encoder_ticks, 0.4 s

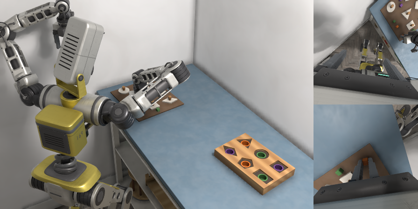R joints -57 144 49 119 -74 61 -144, 375 -153 28, 0 0 -100, -55 83 0, 17. L joints 162 37 -113 98 -31 108 -121, 282 160 378, 0 0 -100, 0 -100 0, 110. Torso joints 294. Base. Camera -1077 -863 1214, 75 32 -58, 39 -92 -1
1396,3687,2606,3399,1200,2743,407,17,3896,2465,767,3161,1690,3271,668,110,294,0,0,2048

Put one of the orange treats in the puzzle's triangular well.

1461,3643,2622,3406,1258,2803,364,15,3896,2464,767,3161,1691,3271,669,110,294,0,0,2048
